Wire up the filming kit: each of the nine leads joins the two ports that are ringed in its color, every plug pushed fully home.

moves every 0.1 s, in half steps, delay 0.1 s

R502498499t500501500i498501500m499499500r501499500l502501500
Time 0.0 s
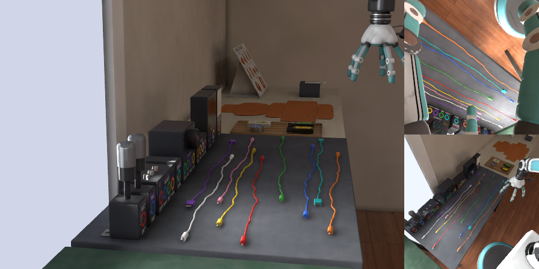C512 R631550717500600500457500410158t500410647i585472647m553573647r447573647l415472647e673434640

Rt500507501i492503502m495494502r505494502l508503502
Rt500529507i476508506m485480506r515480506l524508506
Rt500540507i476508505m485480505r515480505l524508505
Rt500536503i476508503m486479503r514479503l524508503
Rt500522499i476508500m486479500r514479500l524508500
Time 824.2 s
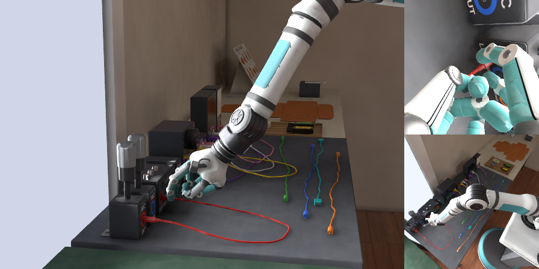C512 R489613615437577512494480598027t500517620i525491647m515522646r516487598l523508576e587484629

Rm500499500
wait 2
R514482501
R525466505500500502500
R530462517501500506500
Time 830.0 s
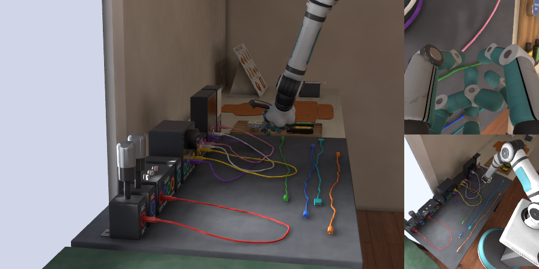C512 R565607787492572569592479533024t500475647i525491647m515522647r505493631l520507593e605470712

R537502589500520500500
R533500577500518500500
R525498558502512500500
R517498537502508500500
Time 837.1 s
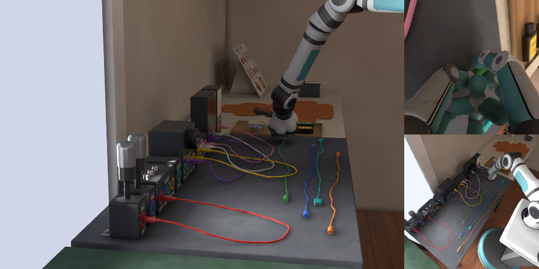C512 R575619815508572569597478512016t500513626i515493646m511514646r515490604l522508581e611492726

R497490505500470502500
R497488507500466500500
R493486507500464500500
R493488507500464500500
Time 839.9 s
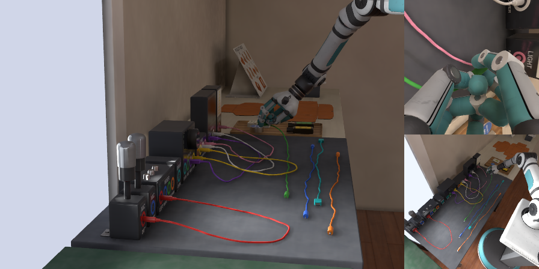C512 R557607808432573493469479593017t500513625i515493646m511514646r515490604l522508580e632497740

R483490452500462500500
R483492444500462500500
R482492436500462500500
R482494428500462500500
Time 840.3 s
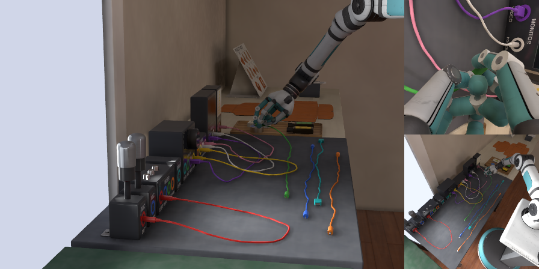C512 R553606799436573477447479582017t500513625i515493646m511514646r515490604l522508580e630499739

R483494420500464500500
R483496412500468502500
R483494410502474502500
R485496407502480502500
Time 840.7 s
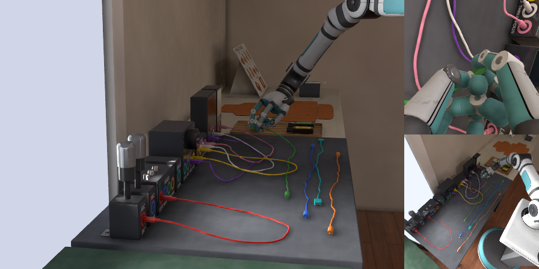C512 R549606779444573460426478563017t500513625i515493646m511514646r515489603l522508580e623494735

R487496407502486502500
R491498408505492503500
R489496408505496503500
R490498406505500503500
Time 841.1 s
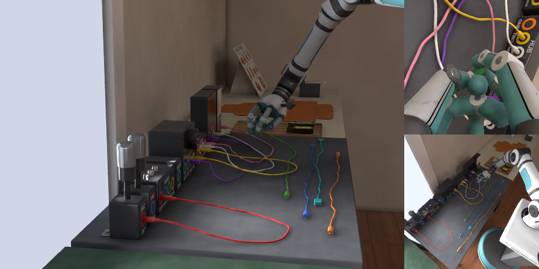C512 R546605762447573457421475556017t500514625i515493646m511514646r515489603l522508580e619485731

R490500406505506505500
R492500406507510505500
R490498406507512505500
R489498408509516506500
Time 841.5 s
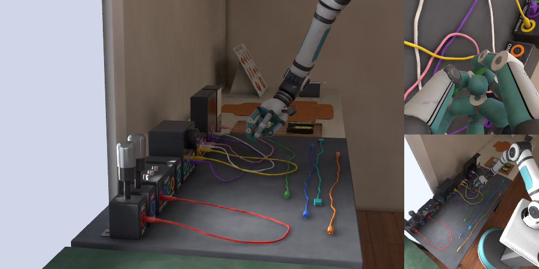C512 R544606742443573463424470558017t500514624i515493646m511514646r515489603l522508580e615473723

R487500411511518506500
R488502417511520506500
R486502425513520506500
R484502436513520506500
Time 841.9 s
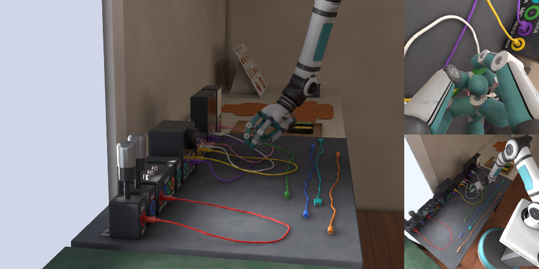C512 R540606721435573478435462565018t500514625i515493646m511514646r515489603l522508580e607464710

R483502440516522507500
R482502446518522507500
R481502453517524505500
R478502457517524505500
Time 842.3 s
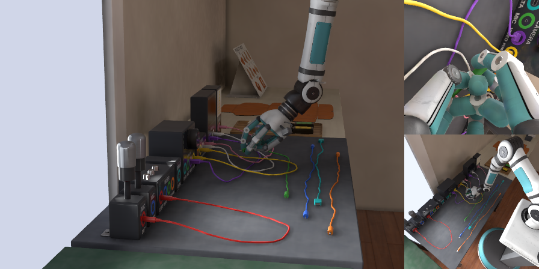C512 R537607710431572495445452569018t500514624i515493646m511514646r515489603l522508580e601463701

R476504460519526503500
R475504462521528502500
R471506465523528502500
R467506466525528501500
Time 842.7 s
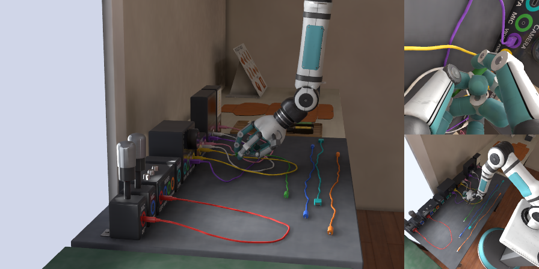C512 R530608701431569521461440570018t500514624i515493646m511514646r515489603l522508580e591465680

R463506468524530499500
R458506471524530499500
R450510475524530498500
R443512480524528496500
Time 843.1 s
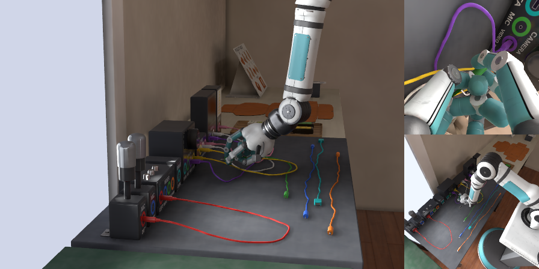C512 R523610695437564544473429565018t500514624i514493646m511514646r515489603l522508580e586470666

R441512487522526496500
R446512492520524496500
R456510494515518495500
R471506495509512496500
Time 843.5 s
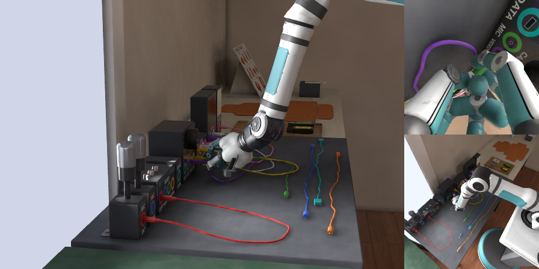C512 R511613692450557565483420557018t500514624i514493646m511514646r515489603l522508580e582483654

R488500500504506499500
hold
R502498502
hold
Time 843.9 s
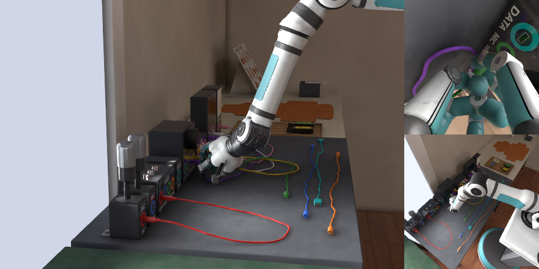C512 R507614692455555570484417554018t500514624i514493646m511514646r515489603l522508580e581488652

hold
hold
R501498504
hold
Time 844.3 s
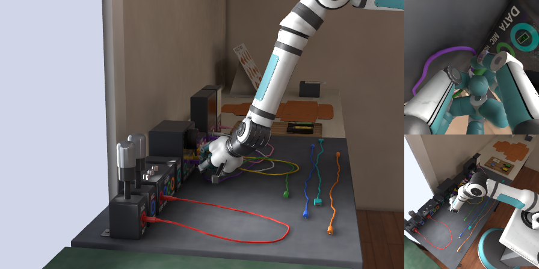C512 R507614692454555570484417554018t500514624i514493646m511514646r515489602l522508579e581488652

R503498504
hold
hold
R494500503504502509500
R487500505505502517500
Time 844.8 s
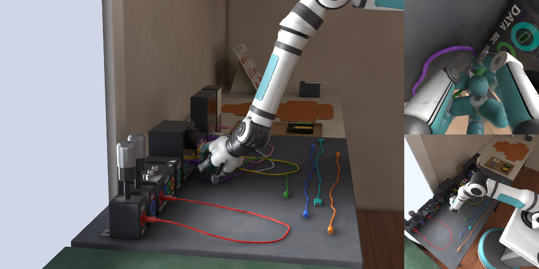C512 R506614692454554570485417554018t500514624i514492646m511514646r515489602l522508579e581489652

R485502505506502521500
R485500505506502521500
R489500504
R490498502
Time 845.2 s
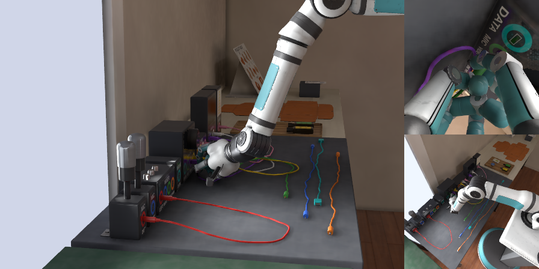C512 R503614693449545573497414551018t500514624i513492646m511514646r515489602l522508579e581494651

R493498503500500502500
R496498503
R496498501
hold
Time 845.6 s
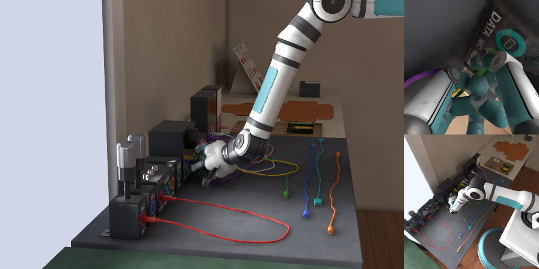C512 R501614693448543574499414550018t500514623i513492646m511514646r516489602l522508579e580496651

R498496502
R497496505
R494498503
R494498501
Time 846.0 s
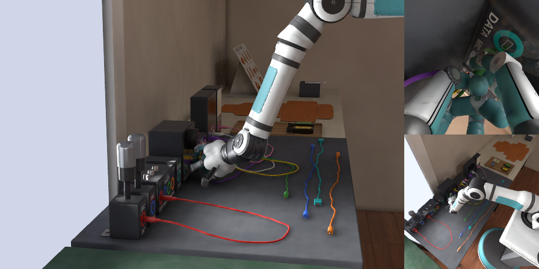C512 R500614693448543574499414550018t500515624i511492645m510514646r516489602l522508579e580497652

R494498501
hold
hold
hold
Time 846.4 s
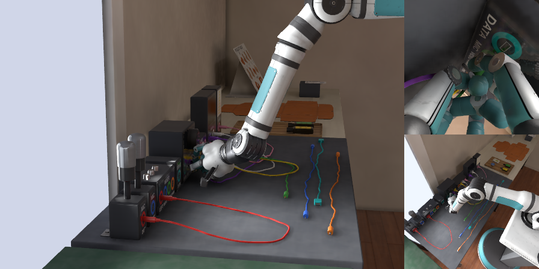C512 R500614693448543574499414550018t500515623i509493644m508515645r516489602l522508579e580497652

hold
hold
R508498500
R518498499
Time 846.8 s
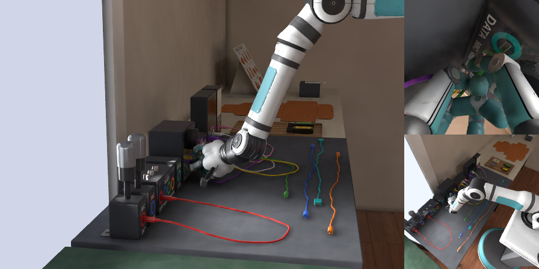C512 R500614693448543574499414550018t500515624i510493644m510515646r516489602l522508579e580497651

R524500498
R526498497
R526498497
R526498497
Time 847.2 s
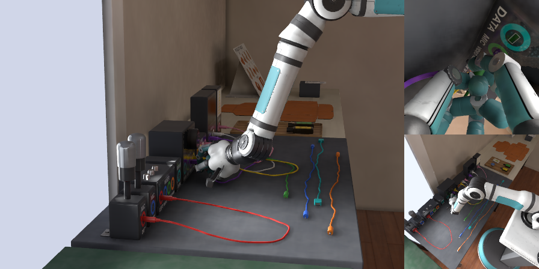C512 R504614692448543573499414550019t500515623i510493644m512515646r516489602l522508579e581495651

R518498499
hold
hold
R504498499494498499500
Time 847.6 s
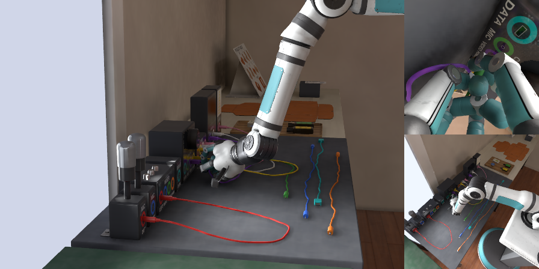C512 R507614692448543573499414550020t500515623i510492644m513514646r516489602l522508579e581493650

R509496494488494500500
R517494491482490499500
R520496488475488499500
R521496484473484499500
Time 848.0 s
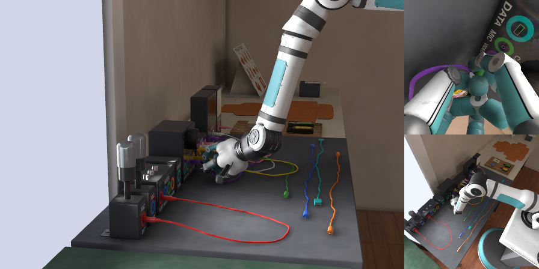C512 R509614690444551566495419559020t500515623i510492644m513514646r516489602l522508579e581488652

R521496482471482497500
R521496482471482495500
R521498480471482497500
R520502478471480497500
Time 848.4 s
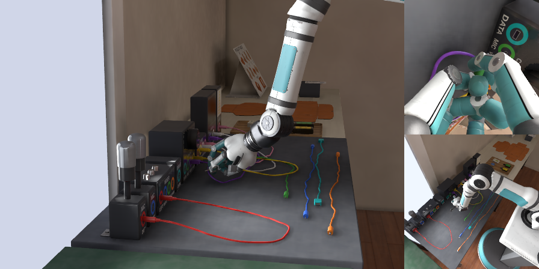C512 R513614685438564546485434573020t500515623i510492644m513514646r516489601l522508579e583478657

R520502478471478497500
R520504476473478497500
R518504476473478499500
R516506475471478497500
